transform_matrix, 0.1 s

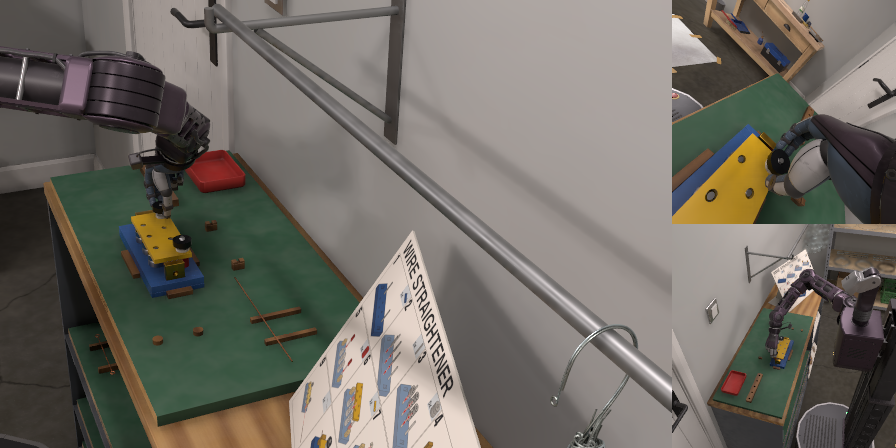R 421 -110 86, 0 -1 -100, 2 100 -1, 33, tips 12 17 104, 20 62 105, 5 62 105, -9 34 55, -18 33 50. Base. Camera -47 -1505 841, 44 76 -47, 87 -48 3
matrix: -1.000 0.025 0.000 0.421 0.025 1.000 -0.009 -0.110 0.000 -0.009 -1.000 0.086; gripper: 0.033; thumb: 0.012 0.017 0.104; index: 0.020 0.062 0.105; middle: 0.005 0.062 0.105; ring: -0.009 0.034 0.055; little: -0.018 0.033 0.050
base: 0.000 0.000 0.000

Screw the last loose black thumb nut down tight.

matrix: -0.901 -0.434 0.004 0.420 -0.434 0.901 -0.004 -0.110 -0.002 -0.005 -1.000 0.086; gripper: 0.032; thumb: 0.013 0.017 0.104; index: 0.020 0.061 0.105
